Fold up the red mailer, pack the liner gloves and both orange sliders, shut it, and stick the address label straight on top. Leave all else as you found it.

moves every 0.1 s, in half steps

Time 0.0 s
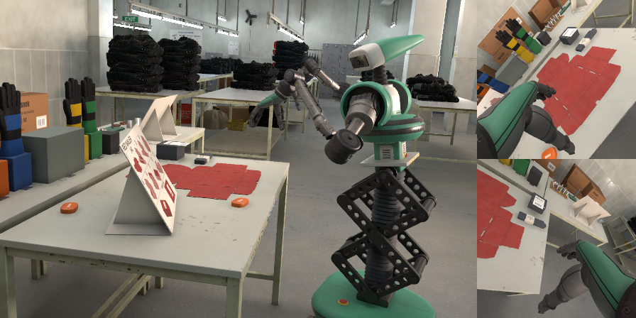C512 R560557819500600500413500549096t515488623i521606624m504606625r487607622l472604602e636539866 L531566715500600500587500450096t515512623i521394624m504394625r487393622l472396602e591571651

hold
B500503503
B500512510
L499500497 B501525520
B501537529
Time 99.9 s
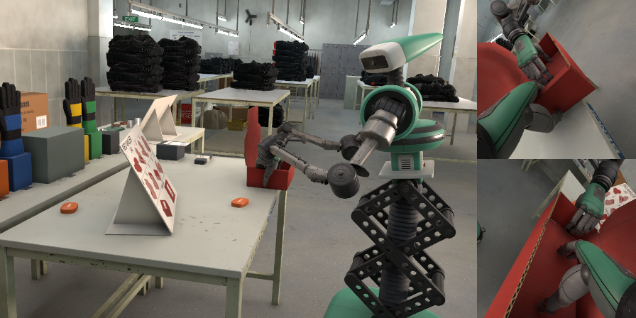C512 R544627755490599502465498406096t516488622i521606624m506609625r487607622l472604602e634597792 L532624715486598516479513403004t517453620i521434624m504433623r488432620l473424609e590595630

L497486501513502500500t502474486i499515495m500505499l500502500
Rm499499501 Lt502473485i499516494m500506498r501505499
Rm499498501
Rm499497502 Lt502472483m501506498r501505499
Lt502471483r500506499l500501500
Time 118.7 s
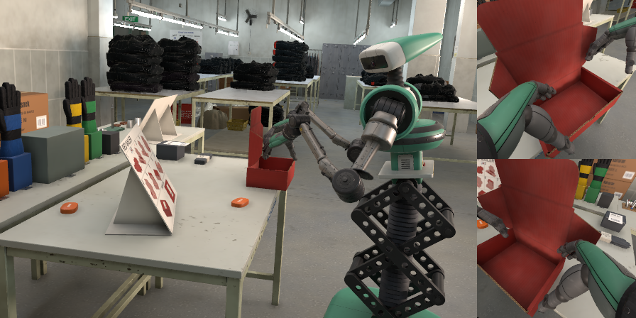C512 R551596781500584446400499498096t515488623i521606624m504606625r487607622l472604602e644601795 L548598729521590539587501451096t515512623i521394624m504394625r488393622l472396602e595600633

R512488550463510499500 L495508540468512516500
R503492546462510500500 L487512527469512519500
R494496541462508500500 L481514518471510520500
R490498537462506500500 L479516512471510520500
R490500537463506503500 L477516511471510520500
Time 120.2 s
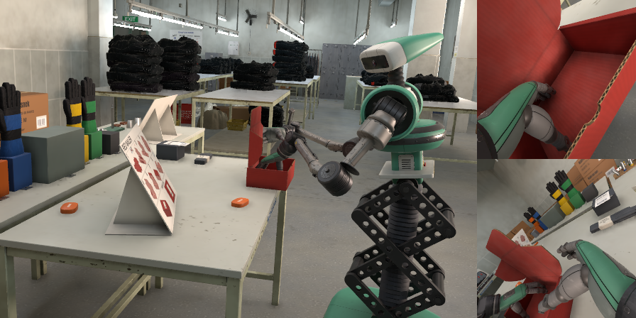C512 R540592795486517402401501514096t515488623i521606624m504606625r487607622l472604602e639598794 L539626737494600496578502438096t514512623i521394624m503395625r488393622l472396602e585598644

R510508441e541530488 Lt501500500m501498501
R539506467 L500520496495500496500
R552508482
R552512482 Lt501500500
R547514475 Lm501497501
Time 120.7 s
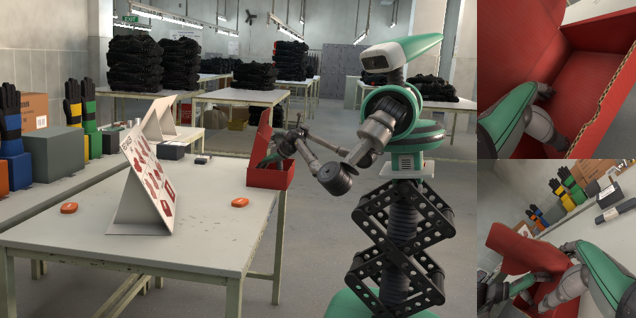C512 R551594787485517403401501516096t515488623i521607623m505609625r487609621l472604602e651606791 L539626737493600496578503438096t515513623i521394624m504395625r488393622l472396602e585598644

R540516466r500498500 Lt501500500
R525512454i501498501
R506504448m499496501e526510486
R486496445m499495501e513500501 Lt501499500m501496501
R474492451i500497501m499494501e494498504 L501520498
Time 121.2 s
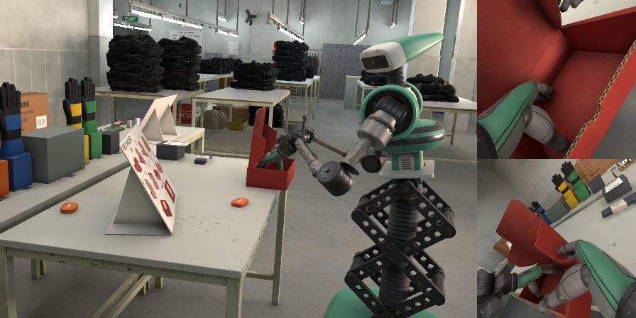C512 R554595775485517403401501516096t515488623i521607624m504607625r487606621l472604602e660610786 L539626737493600496578503438096t515513623i521394624m504395625r488393622l472396602e585597644

R478494470m499495501
R492496494m500499500 Lm501496501
R522494530m500502500 Lm501495501
R549490562
R550488587i500499500 Lt502498500
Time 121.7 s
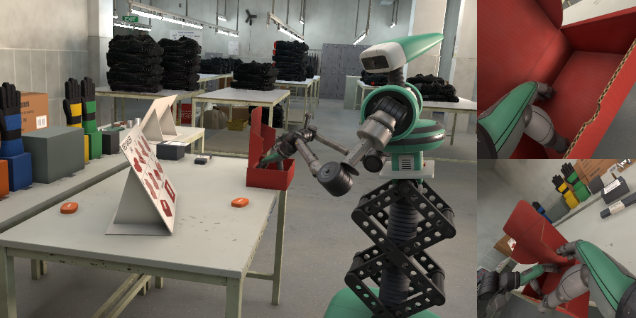C512 R558593779485517403401501515096t515488623i521605624m503606626r487607621l472604602e662609789 L539626737493600496578503438096t515512622i521394624m504395626r488393622l472396602e585598644

R533482596i499500500 Lt502497500
R501456569i500501500
R477426531i500502500 Lt502496501m501495500
R465410508
R463408505
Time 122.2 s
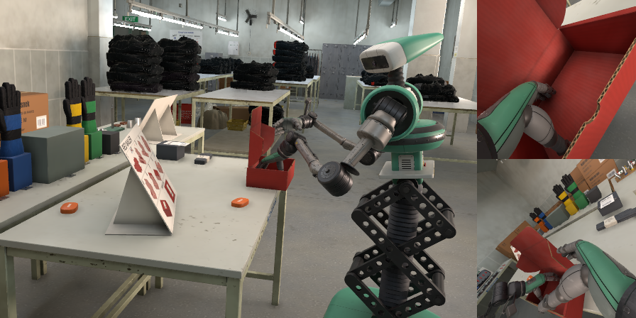C512 R558576793486517403401501515096t515488623i521605624m503606626r487607621l472604602e658604799 L539626737493600496578503438096t515512622i521394624m504394626r488393622l472396602e585598644

R458412500
R451418493
R441428480
R431438468
R431446459
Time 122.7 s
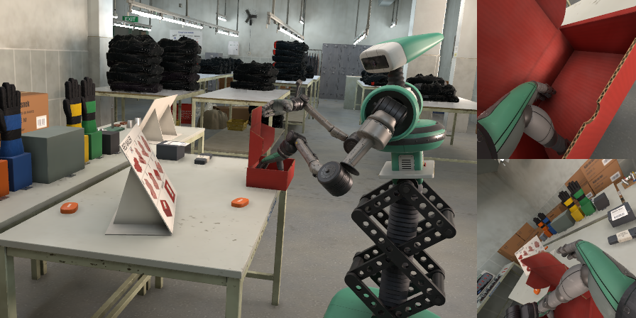C512 R544555788486517403401501514096t515488623i521605625m503606626r487607621l472604602e642594804 L539626737493600496578503438096t515511622i521394624m504394626r488393622l472396602e585598644

R437454451
R451470434 Lt502496501m501495499
R473488419
R514500436
R549504465 Lm501495500
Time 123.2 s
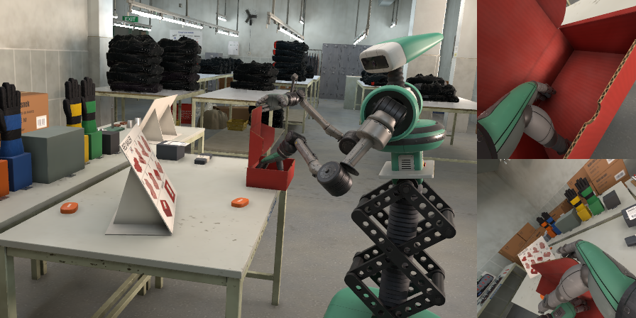C512 R540550771486518403401501515096t515488623i521605625m503606626r487607621l472604602e635593800 L539626737494600496578502438096t516512622i521394624m504394625r488393622l472396602e585598644

R565508484
R568512487 Lt501496501
R564518485e554534488
R562526485
R559532486
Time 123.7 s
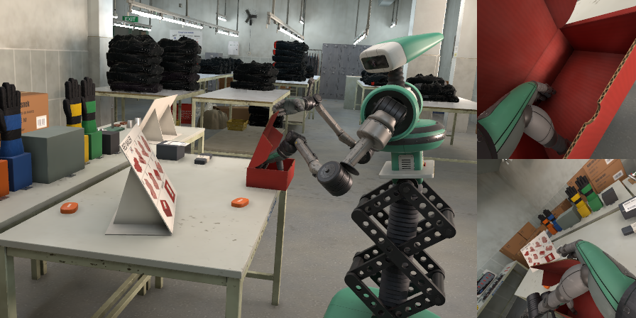C512 R558554767485517403401501516096t515488623i521605625m503606626r487607621l473606601e650602798 L539626737494600496578502438096t515511622i521394624m504394625r488393622l472396602e585597644

R557540487
R547550489l498497502
R535562492 Lm500495501
R515572496l496494504
R496574500l495493505 Lm499495501
